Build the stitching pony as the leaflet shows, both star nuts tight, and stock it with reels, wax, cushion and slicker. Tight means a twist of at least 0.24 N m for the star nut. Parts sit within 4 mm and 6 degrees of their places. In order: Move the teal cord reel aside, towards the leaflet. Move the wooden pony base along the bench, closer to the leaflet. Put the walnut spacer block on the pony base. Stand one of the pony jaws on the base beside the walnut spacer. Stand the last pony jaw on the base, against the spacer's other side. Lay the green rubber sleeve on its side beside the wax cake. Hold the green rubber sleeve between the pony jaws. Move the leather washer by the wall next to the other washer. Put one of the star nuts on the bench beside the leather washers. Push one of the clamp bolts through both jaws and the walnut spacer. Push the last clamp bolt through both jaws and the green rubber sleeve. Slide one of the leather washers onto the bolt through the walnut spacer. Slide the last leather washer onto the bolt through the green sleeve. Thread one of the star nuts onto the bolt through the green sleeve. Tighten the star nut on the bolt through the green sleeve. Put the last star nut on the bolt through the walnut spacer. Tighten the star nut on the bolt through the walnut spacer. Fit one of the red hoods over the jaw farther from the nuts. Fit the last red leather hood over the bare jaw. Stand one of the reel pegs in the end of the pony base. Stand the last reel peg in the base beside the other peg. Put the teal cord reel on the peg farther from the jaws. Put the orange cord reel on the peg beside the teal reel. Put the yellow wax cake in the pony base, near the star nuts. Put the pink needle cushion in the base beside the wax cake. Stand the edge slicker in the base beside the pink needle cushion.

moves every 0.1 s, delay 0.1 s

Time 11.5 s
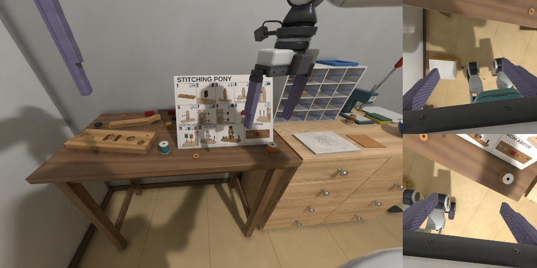C534 R549549338500600500592500538128e604492288 L440519301500600500592500538128e422475232 E478534

hold
E510504
E535512
E569523
E597533
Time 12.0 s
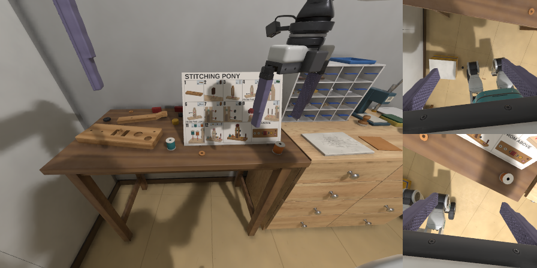C535 R558549334500600500595500530128e609491280 L446519306500600500595500530128e422475239 E482536

E611538
E605536
E580528
E547516
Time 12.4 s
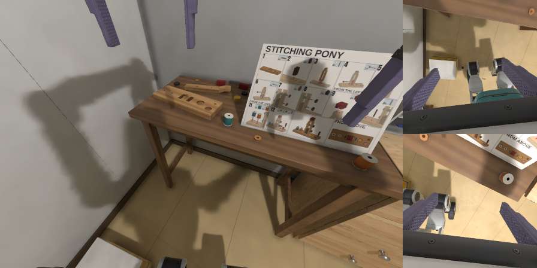C544 R597546300500600500599500485128e619488229 L485516324500600500599500485128e434472274 E509545

hold
hold
hold
hold
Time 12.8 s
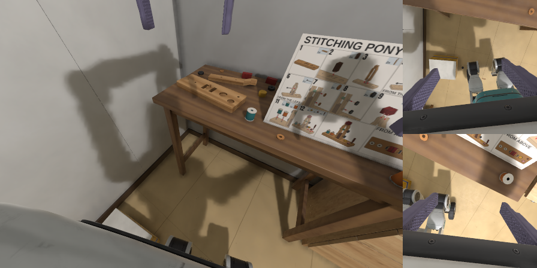C546 R605545290500600500597500474128e618487216 L496515326500600500597500474128e439471282 E515547

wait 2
R500499500 L500499500
R500496500e500496500 L500496500e500496500
R500490500e500490500 L500491500e500490500
R500485500e500484500 L500485500e500484500
R500481500e500481500 L500480500e500481500
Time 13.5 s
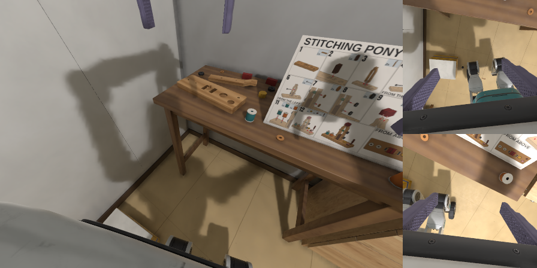C546 R605545290500600500597500474128e618487216 L496515326500600500597500474128e439471282 E515547

R500476500e499479500 L500476500e501480500
R500475500e499478500 L500475500e502480500
R500476500e499479500 L500477500e502480500
R500480500e500480500 L500481500e500480500
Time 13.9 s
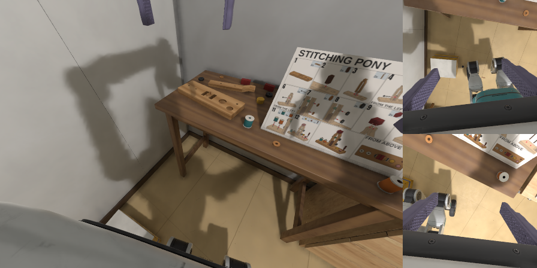C546 R605544289500600500597500474128e618487216 L496513326500600500597500474128e440471282 E515547

R500482500e500480500 L500482500e499480500
R500481500e500480500 L500480500e500480500
R500481500e500481500 L500480500e500480500
R500480500e500481500 L500480500e500480500
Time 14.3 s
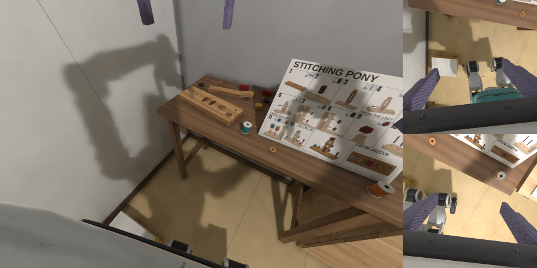C546 R605543289500600500597500474128e618487216 L496513326500600500597500474128e440471282 E515547

R500480500e500480500 L500480500e500480500
R500481500e500480500 L500481500e499480500
R500481500e500480500 L500481500e499480500
R500479500e500480500 L500479500e500480500
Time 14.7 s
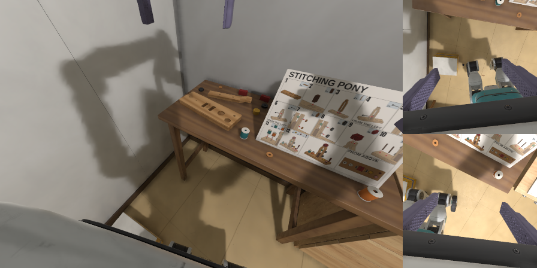C546 R605544289500600500597500474128e618487216 L496513326500600500597500474128e440471282 E515547

R500480500e500480500 L500480500e500480500
R500481500e500480500 L500481500e500480500
R500480501e500480500 L500481500e500480500
R500480501e500480500 L500480500e500480500
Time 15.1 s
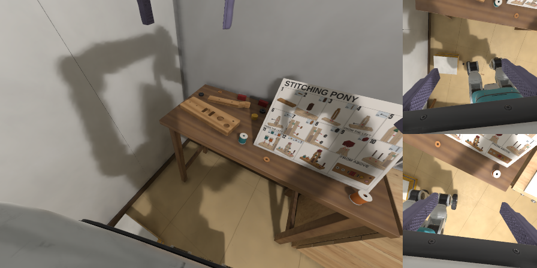C546 R605544289500600500597500474128e618487216 L496513326500600500597500474128e440471282 E515547

R500482500e501481500 L500481500e499480500
R500485499e502482500 L500485500e498480500
R500490500e502486500 L500490500e497484500
R500496500
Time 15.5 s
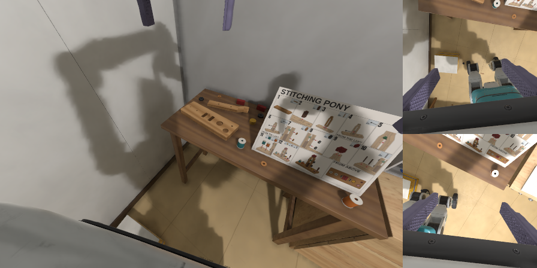C546 R605544289500600500597500474128e618487216 L496514326500600500597500474128e440471282 E515547

hold
hold
hold
hold
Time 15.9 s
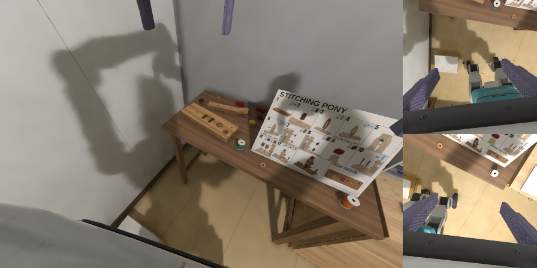C546 R605545289500600500597500474128e618488216 L496515326500600500597500474128e439471282 E515547

hold
R501499501
R505499503502501499500
R510498506504502498500
R515496509506502497500
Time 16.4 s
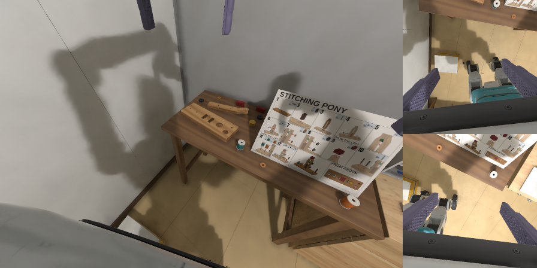C546 R606545290501600502596500473128e618488216 L496515326500600500597500474128e439471282 E515547

R521495512508502496500e502501492
R527493514511503495500e502502489
R533490516513504494500e503504487
R539488518514505493500e504505487
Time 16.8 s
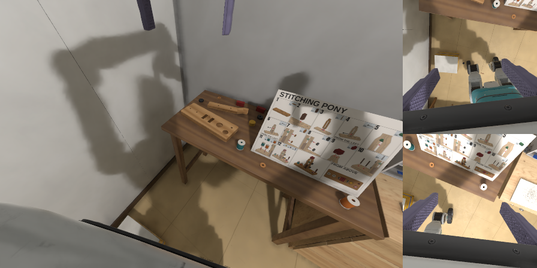C546 R616542296508598516595498469128e619489213 L496515326500600500597500474128e439471282 E515547

R544484518516505491500e504506485
R550480518517505489500e505508483
R556476516518505488500e505510483
R560471513519505486500e505511481
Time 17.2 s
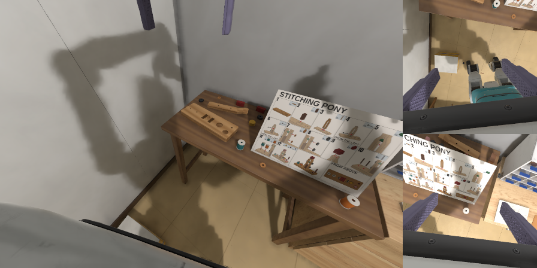C546 R637535304523590538592493461128e621492206 L496515326500600500597500474128e439471282 E515547

R564467510520505484500e506513480
R567463506520505483500e507515481
R568461501519505481500e507517482
R567458496518504479500e507519482
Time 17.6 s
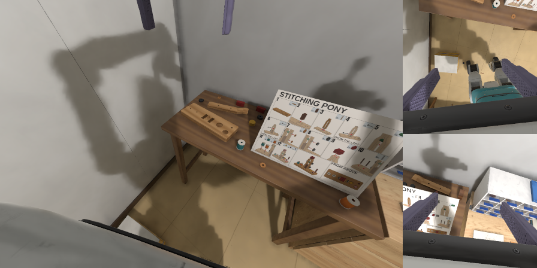C546 R666520308545567559586485451128e624497198 L496515326500600500597500474128e439471282 E515547

R564456492517504477500e507521483
R560456488516503476500e507523485
R555457486514502475500e507525487
R547459486512501473500e508526490
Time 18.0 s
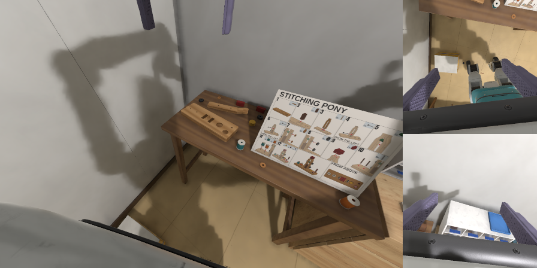C546 R693501303565532569576471442128e627506191 L496515326500600500597500474128e439471282 E515547

R538462487510500472500e508527492
R528466490508499471500e508529495
R518472495505497470500e508530499
R507478502503496470500e508530503
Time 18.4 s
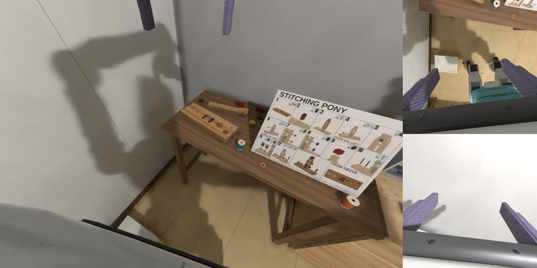C546 R708485298569494572560450438128e630517188 L496515326500600500597500474128e439471282 E515547

R498484509501495471500
R489492516498493472500
R482500522496492473500
R474506530495491474500
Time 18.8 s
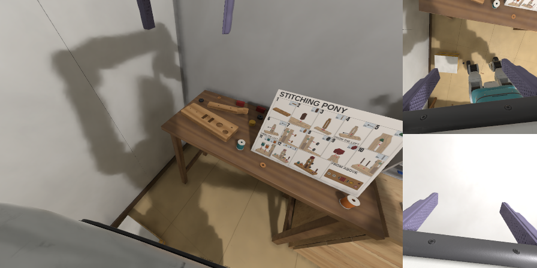C546 R706480303553467578538427444128e633529190 L496515326500600500597500474128e439471282 E515547

R466512537492489474500
R458520543489487474500 Le500500500
R453526546487486474500e505516526 Le501503501
R445536552483485473500
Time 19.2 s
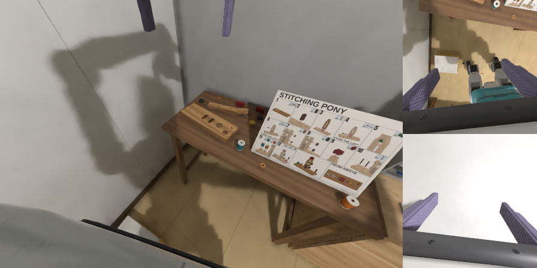C546 R691487319525463589516411458128e636537198 L496515326500600500597500474128e439471283 E515547

R440539552481484471500
R445545545479485473500e502499528
R452548537478487474500e500493526 Le498498500
R459550531477488474500e499491526 Le499501500
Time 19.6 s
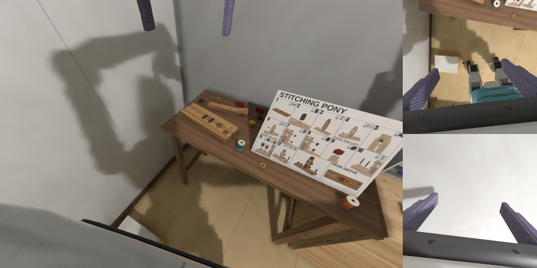C546 R666505340492488599482403487128e637541211 L496516326500600500597500474128e439472283 E515547

R467550524476490474500e498489526 Le500503500
R478548516475492474500e496486523
R489544507475495474500e496484521
R501538499475498475500e495481518
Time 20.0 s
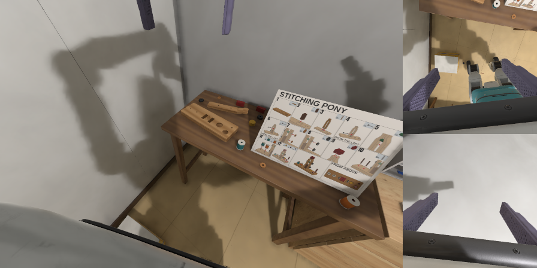C546 R654526350482530593444418516128e636535222 L496515326500600500597500474128e439471283 E515547

R511531493475500476500e494478518
R521521487476503476500e493477516
R527512481477505477500e492477513
R532502475479508478500e493478512
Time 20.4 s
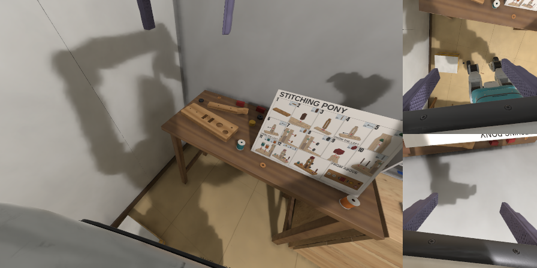C546 R660539346502566575421455541128e634525230 L496515326500600500597500474128e439471283 E515547

R535493471481510479500e493478510
R536486468482511480500e492478508
R535479466484512482500e491478506
R532474465486513484500e491479504
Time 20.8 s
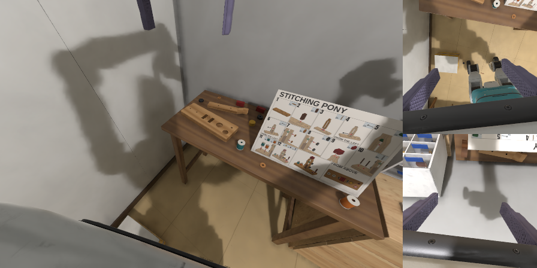C546 R675535332534579551421495561128e631516234 L496515326500600500597500474128e439471283 E515547

R528471464488513485500
R524469466490513486500
R520470468491512488500
R516472470493511490500
